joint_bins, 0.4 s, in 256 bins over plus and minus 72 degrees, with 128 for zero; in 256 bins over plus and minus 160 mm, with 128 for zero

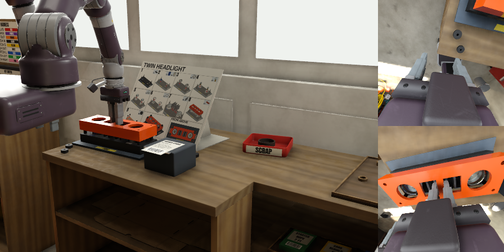R joints -17 48 29 68 0 35 27, 508 -56 97, 0 0 -100, -17 -98 0, 15. L joints -7 27 45 95 1 12 -4, 386 148 90, 0 -1 -100, -16 -99 1, 67. Torso joints 851. Base. Camera -675 -856 470, 88 39 -27, 40 -92 -1

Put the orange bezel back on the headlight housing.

128 131 128 127 128 127 128 0 128 128 128 128 128 128 128 182 128 128 128 128
